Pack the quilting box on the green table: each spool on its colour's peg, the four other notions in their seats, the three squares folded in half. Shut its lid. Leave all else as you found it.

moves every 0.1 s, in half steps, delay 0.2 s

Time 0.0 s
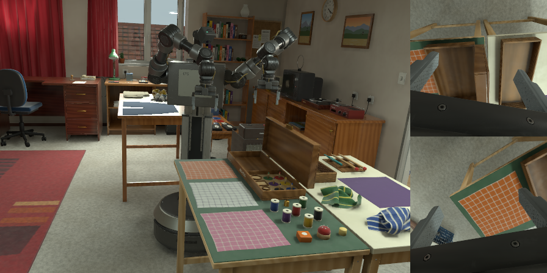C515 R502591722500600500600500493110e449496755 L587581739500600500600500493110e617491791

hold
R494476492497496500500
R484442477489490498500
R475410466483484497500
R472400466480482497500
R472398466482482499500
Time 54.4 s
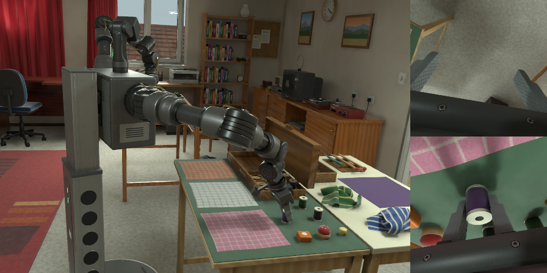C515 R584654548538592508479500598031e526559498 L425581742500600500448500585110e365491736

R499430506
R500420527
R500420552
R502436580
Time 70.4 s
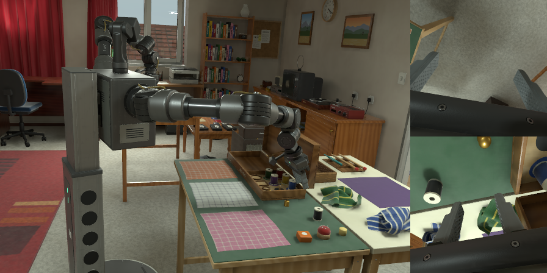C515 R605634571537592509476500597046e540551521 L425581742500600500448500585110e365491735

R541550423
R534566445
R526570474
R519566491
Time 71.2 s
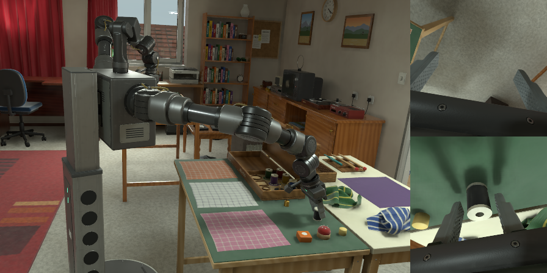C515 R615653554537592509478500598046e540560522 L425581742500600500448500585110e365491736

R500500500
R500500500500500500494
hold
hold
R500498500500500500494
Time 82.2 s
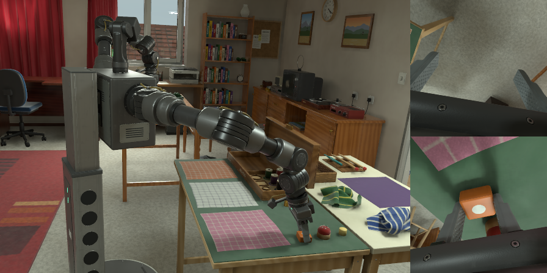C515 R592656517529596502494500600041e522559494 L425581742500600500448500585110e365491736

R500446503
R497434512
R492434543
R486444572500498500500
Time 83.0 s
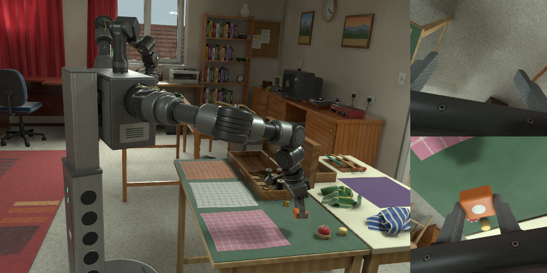C515 R589639531529596502493500600041e522555494 L425581742500600500448500585110e365491736

R476490606500494500500e540486552
R476490609500494500500e542484561
R476494609501494502500
R477496608501494502500
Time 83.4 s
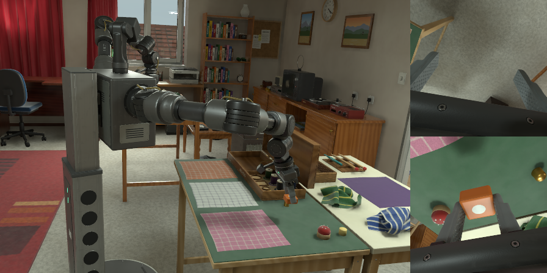C515 R585636551530595503489500599041e529552502 L425581742500600500448500585110e365491735

R477494608501492502500
R476500609500492500500
R477502608500494500500
R477502611500494500500
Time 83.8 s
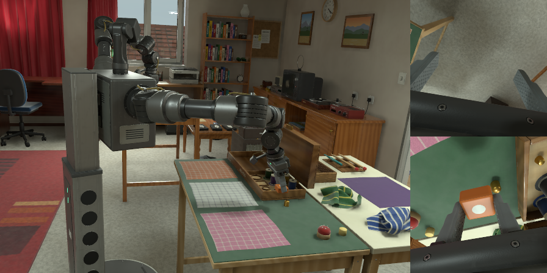C515 R581635572529596505484500599041e537549515 L425581742500600500448500585110e365492735

R477502608500494500500e531492594
R476504609500494500500e527492599
R477508608e523500600
R476512606500496500500e517506599
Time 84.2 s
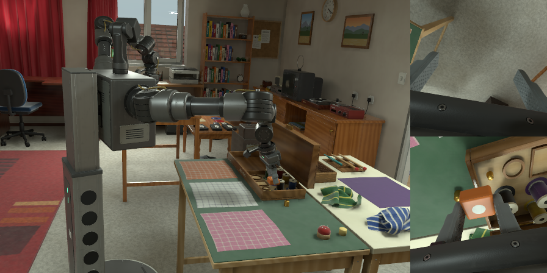C515 R576636593529596505480500598041e543549531 L425581742500600500448500585110e365492735

R478518602e512508598
R480522591
R485532565
R491540539
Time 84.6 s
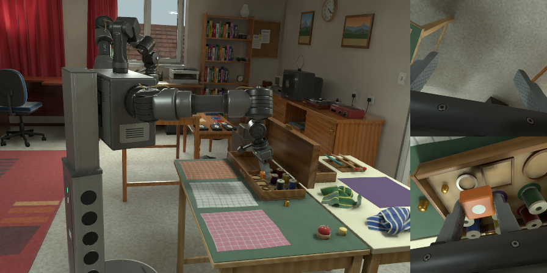C515 R572639613528596506478500598041e547549551 L425582742500600500448500585110e365491736

R496540515
R500530503
R500514500
hold
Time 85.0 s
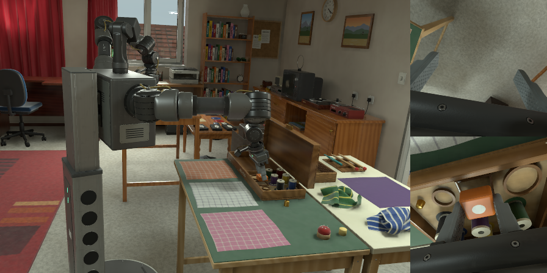C515 R571646620528596506479501598041e548553561 L425581742500600500448500585110e365491735

R500500500
hold
hold
hold
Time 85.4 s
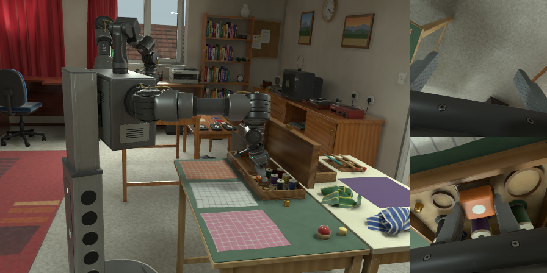C515 R571647620529596506478500598041e548555561 L425581742500600500448500585110e365491735

hold
R500502500
R499504498
R499508498
R499508498
R500508500
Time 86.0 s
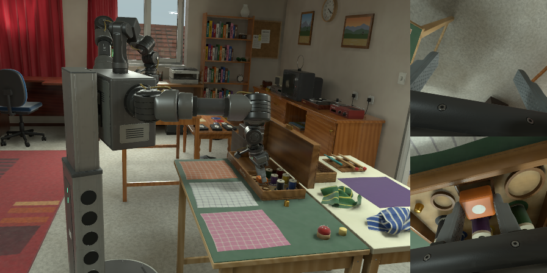C515 R571647620528596506478500598041e548555561 L425581742500600500448500585110e365491735

R500508500
R500508500
R500508500
hold
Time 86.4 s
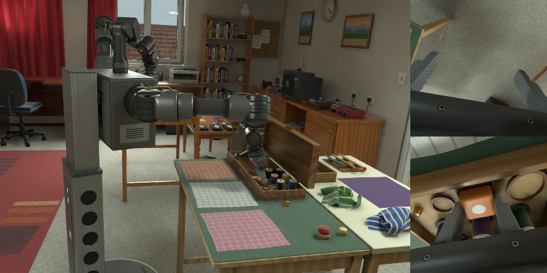C515 R571649620528596506478500598041e548556561 L425581742500600500448500585110e365491735

hold
R500500500
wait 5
R500500500500500500510
R500500500500500500509
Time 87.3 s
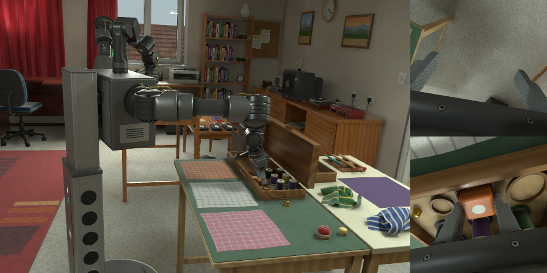C515 R571649620529596506478500598041e548557561 L425581742500600500448500585110e365491735

hold
hold
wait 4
R497486500
R494470499
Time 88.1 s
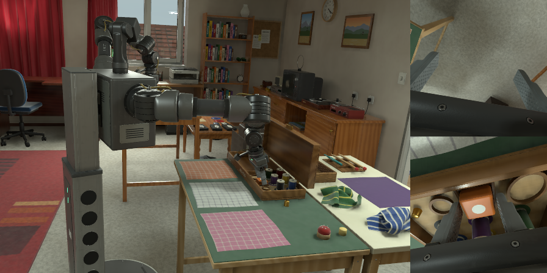C515 R571649620528596506478500598050e548557561 L425581742500600500448500585110e365491735

R492448499
R492434493
R502434469
R515442439
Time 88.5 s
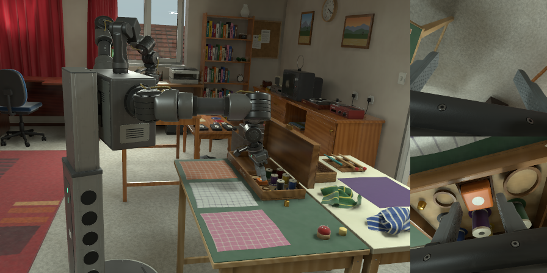C515 R569641619529596506478500598050e548552559 L425581742500600500448500585110e365491735

R528460416500502500500e492474414
R535476405502504499503e488482409
R539488400
R540494399499504498500
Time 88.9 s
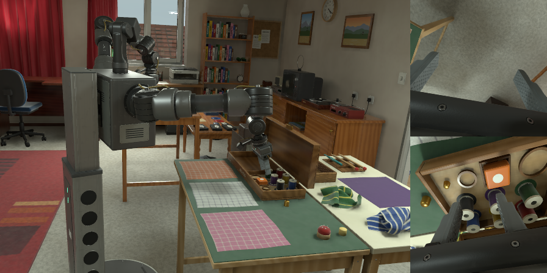C515 R573633608529596506479500598050e547548550 L425581742500600500448500585110e365491735

R539498400499504498500
R540500402500504497500
R541502401500504497500
R541504401500504497504e471506427
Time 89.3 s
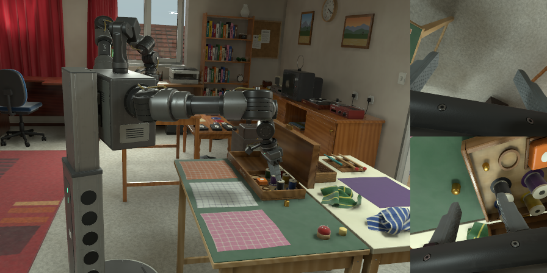C515 R580632589530595505481500598053e544547532 L425581742500600500448500585110e365491735

R540506399e471504432
R541506401499504498505
R540508402500504497500
R541512403500504497500
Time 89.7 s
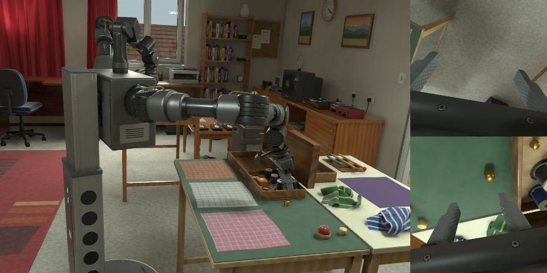C515 R589633568531595505484500599058e537549515 L425581742500600500448500585110e365491735

R541514401500504497500
R543514402
R541518403499504498500
R542520405499504498500e482506476
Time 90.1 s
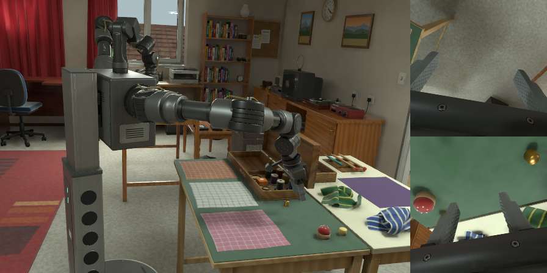C515 R596635552533594505486500599058e533552508 L425581742500600500448500585110e365491735

R543524407
R543530407
R538544420500502500500
R534554438
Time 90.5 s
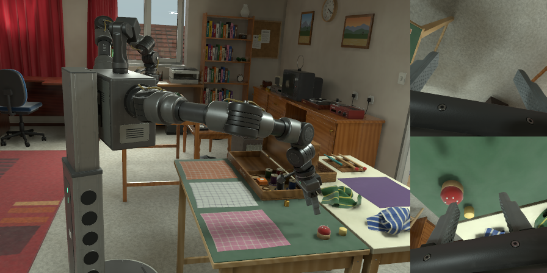C515 R604640531533594504488500599058e530554503 L425581742500600500448500585110e365491735

R524560465
R517560485
R510546500
R504532502
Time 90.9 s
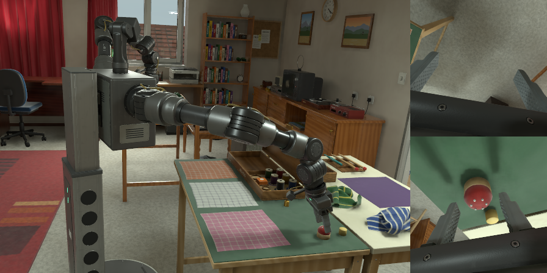C515 R609650523533594504488500599058e531558505 L425581742500600500448500585110e365491735

R501516502
R500506500
hold
R500498500500500500496
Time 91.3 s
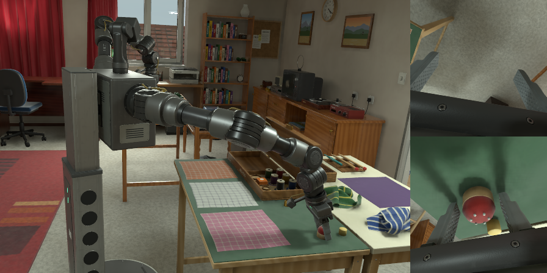C515 R610655523533594504488500599058e533562508 L425581742500600500448500585110e365491735

hold
R500500500500500500496
R500500500500500500496
R500500500500500500496
R500500500500500500496
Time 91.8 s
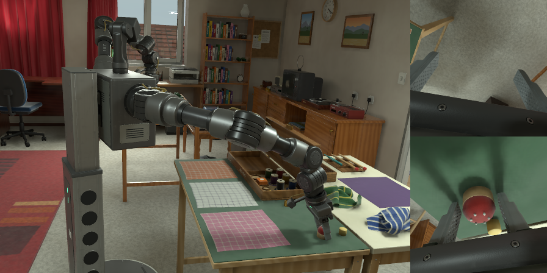C515 R610655523533594504488500599054e533562508 L425581742500600500448500585110e365491735

R500500500500500500496
R500500500500500500496
R500500500500500500496
R500500500500500500496
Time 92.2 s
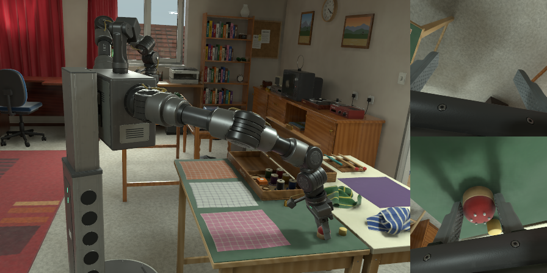C515 R610655523533594504488500599046e533562508 L425581742500600500448500585110e365491735

hold
R500500500500500500496
R500500500500500500505
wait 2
R500484500
R500468500
R500444500
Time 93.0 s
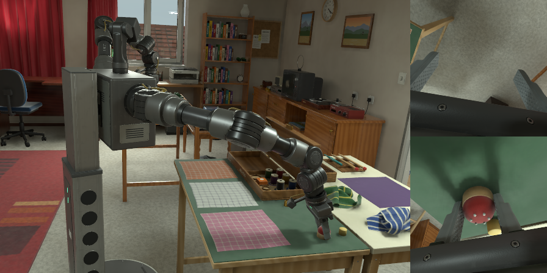C515 R610655523533594504488500599043e533562508 L425581742500600500448500585110e365491735

R496430505e491464484
R488424528e491462484
R478430555e492464489
R470444581500496500500e498476497
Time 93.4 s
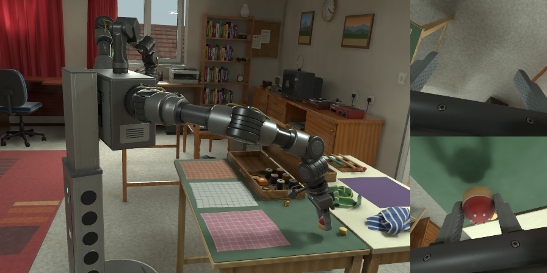C515 R610645524534594504488500599043e532558506 L425581742500600500448500585110e365491735

R465460595500494500500e502478506
R463474601500492500500
R461482603500492500500
R459484604501490502500
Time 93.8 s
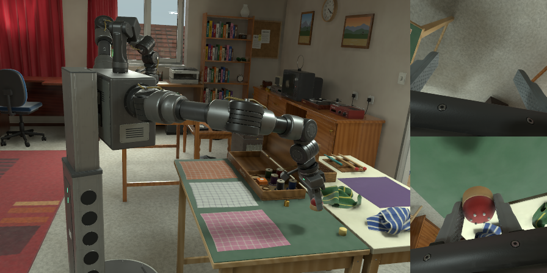C515 R604634541534594505485500599043e531552506 L425582742500600500448500585110e365492735

R458488605501490502500
R458492605500490500500
R460494605500492500500e526486550
R460496605500492500500e527486554
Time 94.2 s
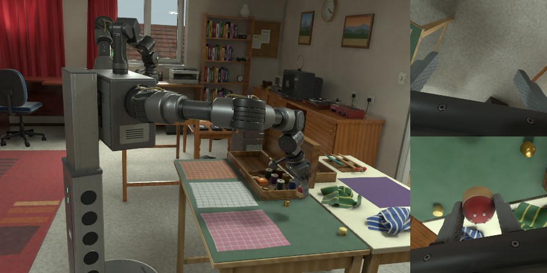C515 R597632558533594507480500598043e534551510 L425581742500600500448500585110e365492735

R459494607501492502500e529484563
R459498604501492502500
R459498604501490502500
R459502604500490500500
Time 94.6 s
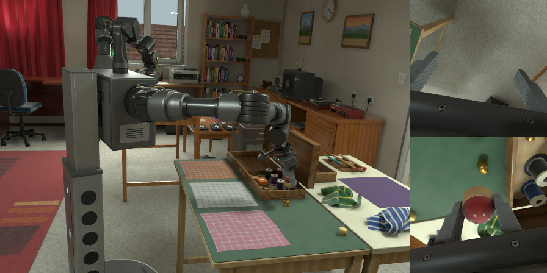C515 R589631578533594508475500597043e539548520 L425582742500600500448500585110e365491735

R459502604500492500500
R459504604500492500500e521494584
R459504604500492500500e518490589
R459506604500490500500
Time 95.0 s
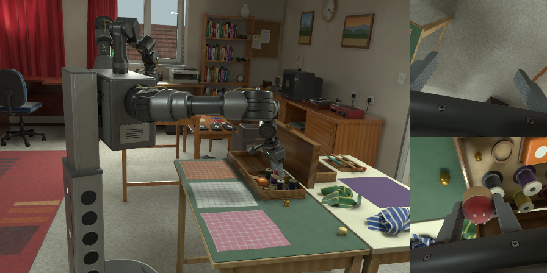C515 R582631598532594510470500595043e544548534 L425581742500600500448500585110e365491735

R459508604500492500500
R459512604
R460518601
R462526594e498514596
